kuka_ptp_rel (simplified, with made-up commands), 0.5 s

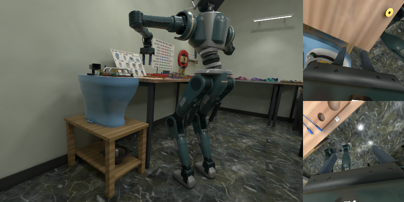R joints 57 66 -38 126 92 -115 55, 347 -297 1023, -1 0 -100, 0 -100 0, 110. L joints 63 84 -71 131 83 -87 -8, 317 333 920, 0 1 -100, -82 -57 0, 43. Torso joints 391. Base. Camera -795 940 846, 84 -51 -18, -51 -86 5

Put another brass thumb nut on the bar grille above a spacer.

R: PTP_REL {A1 0.04, A2 -0.01, A3 0.02, A4 -0.05, A5 0.04, A6 -0.05, A7 -0.03}
L: PTP_REL {A1 5.13, A2 -16.56, A3 -5.04, A4 3.70, A5 -2.58, A6 -5.16, A7 27.46}
